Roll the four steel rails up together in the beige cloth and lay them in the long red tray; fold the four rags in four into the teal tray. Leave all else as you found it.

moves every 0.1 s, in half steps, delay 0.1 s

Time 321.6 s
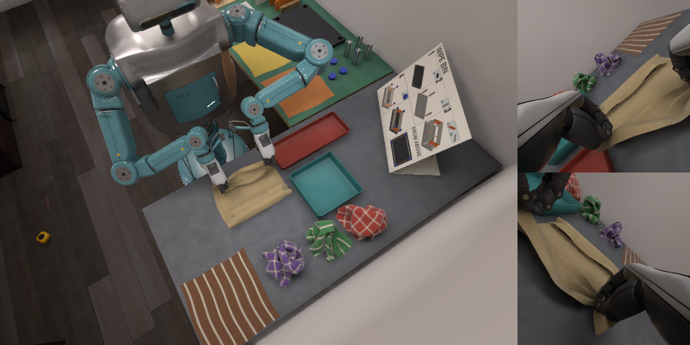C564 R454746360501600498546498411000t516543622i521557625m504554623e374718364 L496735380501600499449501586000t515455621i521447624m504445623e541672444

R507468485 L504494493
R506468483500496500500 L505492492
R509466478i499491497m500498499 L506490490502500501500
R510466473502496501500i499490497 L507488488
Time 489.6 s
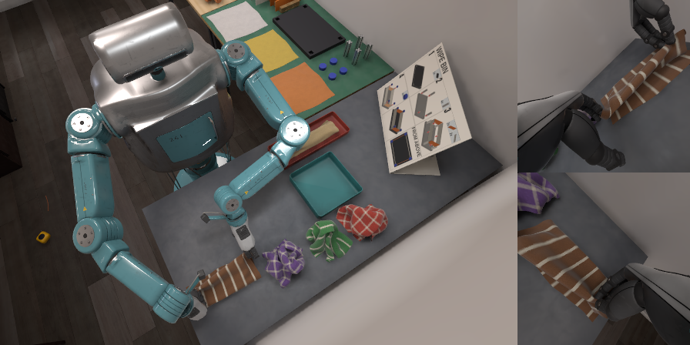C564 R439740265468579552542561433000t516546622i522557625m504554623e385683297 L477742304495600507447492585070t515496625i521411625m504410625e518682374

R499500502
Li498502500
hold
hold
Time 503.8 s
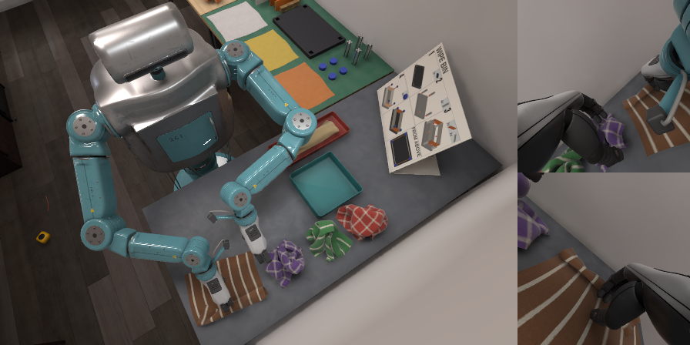C564 R463750263504600492542491410025t515527624i521566626m504567625e378698303 L489724296503600496447505585060t515491625i521416626m504416625e522675375

R500508500503500502500t501486500i500506500m500506500
Rt501489501i500503500m500503500
R500506500502500501500t501487500i500506500m500506500
R500506500503500502500m500503500
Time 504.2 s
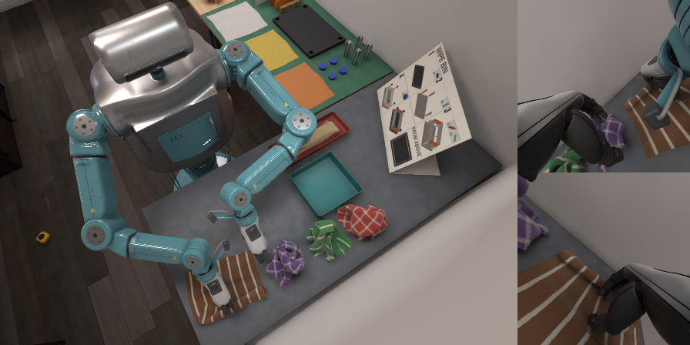C564 R463750263503600494542493409039t516517624i521572626m504572625e379698303 L489724296503600496447505585060t515491625i521416626m504416625e522675375

Rt500489500i500506500m500505500
R500506500
Rt500492500i500505500m500505500
R498506499502498501500m500504500
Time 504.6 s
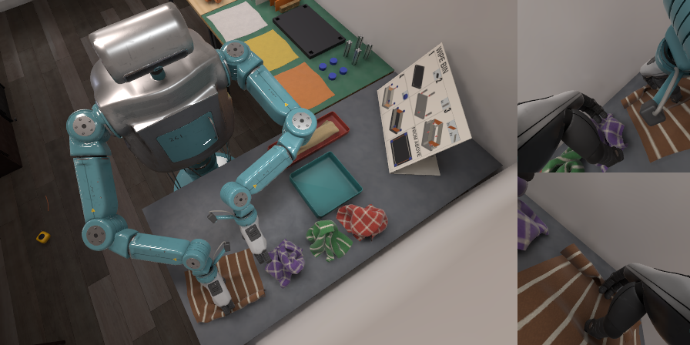C564 R463750263503600495542495409053t515509624i521578626m504577625e380698303 L489724296503600496447505585060t515491625i521416626m504416625e522675375

Rt500493500i500504500m500505500
R500506500i500504500m500506500
R500506500t500494500i500505500m500507500
Rt500495500i500505500
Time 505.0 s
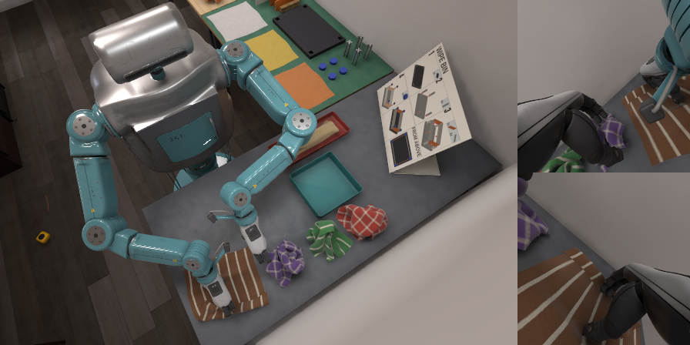C564 R463750263502600496542496410062t515505624i521582626m504583625e380697303 L489724296503600496447505585060t515491625i521416626m504416625e522675375

R498506499t500495500i500504500m500504500
Rt500495500i500505500m500504500
R500506500502500501500
Rt500496500i500505500m500504500
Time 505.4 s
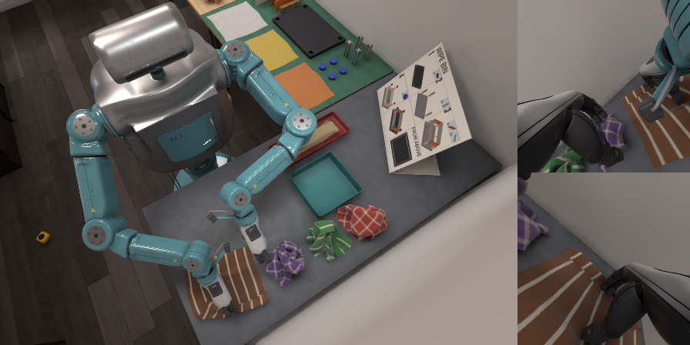C564 R463750262502600497542497410074t515500624i521588626m504589625e380697303 L489724296503600496447505585060t515491625i521416626m504416625e522675375

R501504498t500496500m500503500
Rt500497500
Rt500499500
Rt500501500m500501500
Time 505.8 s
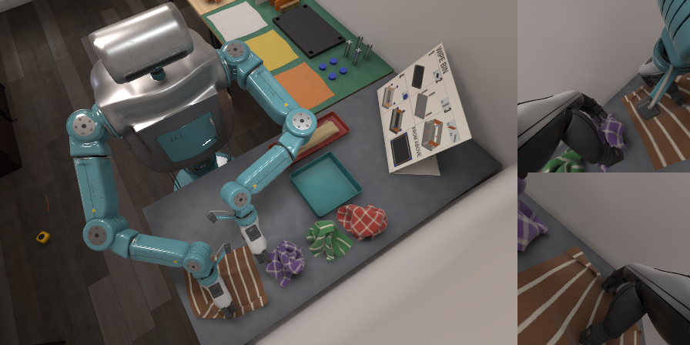C564 R464750262502600497542497410078t515498624i521591626m504591625e381697303 L489724296503600496447505585060t515491625i521416626m504416625e522675375

Rt500504501m500499500
Rt501509501i500497500m500497500
Rt501511501i500496500
hold
Ri500497500m500498500
Rt500504500m500497500
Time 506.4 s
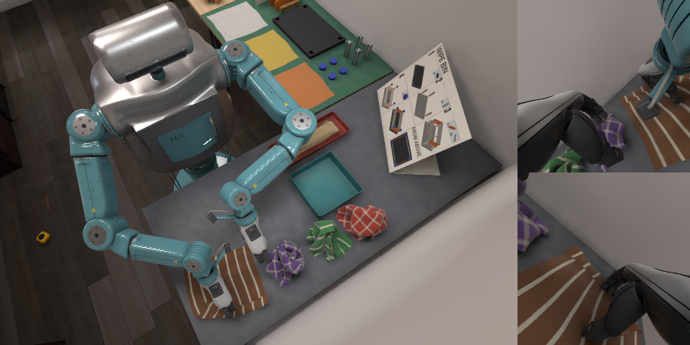C564 R464750262502600497542497410068t515505625i521588626m504588625e381697303 L489724296503600496447505585060t515491625i521416626m504416625e522675375

Rt500502500i500499500
hold
Rm500499500
hold
R498506499t500499500i500502500m500502500
Rt500498500i500503500m500504500
R499506497t500492500i500510500m500511500
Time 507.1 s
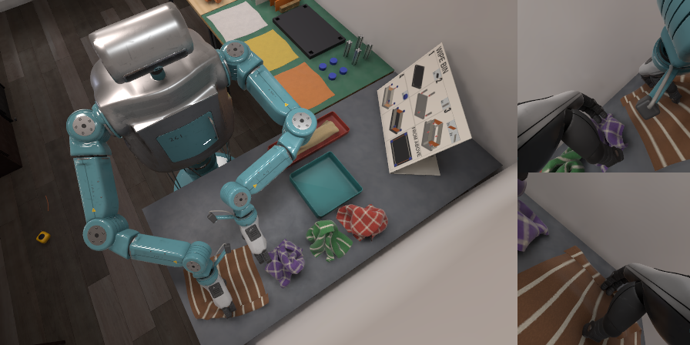C564 R464750262502600497542497410068t515505625i521588626m504587625e381697303 L489724296503600496447505585060t515491625i521416626m504416625e522675375

Rt500497500i500504500m500505500
Rt500491500i500507500m500508500
R500506500502500501500t500493499m500504500
Rt500488499i500507500m500508500
